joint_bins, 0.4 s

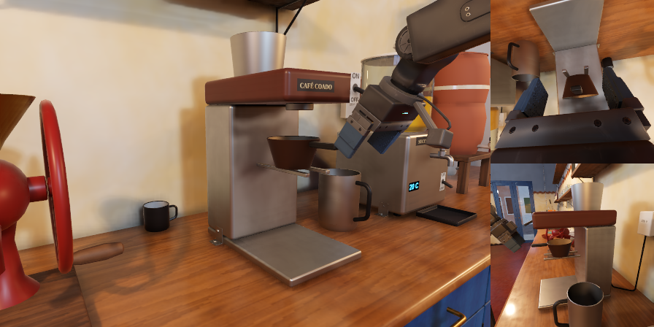R joints 0 -23 127 0 40 -1, 325 -50 274, 58 0 -82, 0 100 0, 85. Camera -15 437 333, 81 -56 -16, -56 -83 -1

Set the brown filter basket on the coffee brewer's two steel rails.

128 102 137 128 145 128 255
